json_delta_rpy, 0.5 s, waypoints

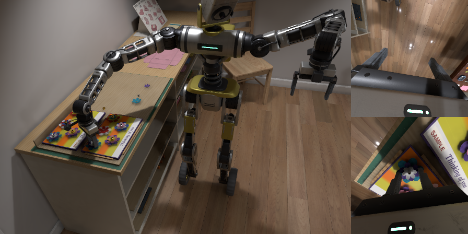R 515 -478 51, 1 0 -100, -49 -87 0, 45. L 323 428 349, 0 0 -100, 0 100 0, 110. Base. Camera 1275 218 949, -73 -26 -63, -30 95 -4

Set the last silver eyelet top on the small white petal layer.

{"right": {"position": {"x": -7.5, "y": 0.2, "z": 17.4}}}
